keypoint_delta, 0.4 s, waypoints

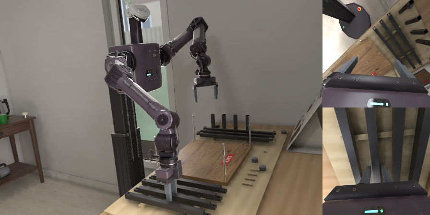R -11 526 913, 0 100 0, 52 0 86, 30. L 226 292 1510, 0 100 0, 97 0 24, 110. Base. Camera 564, -2 21 98, 100 9 0

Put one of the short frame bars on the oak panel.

R500499499516499526485499474 L500500500 B500500500
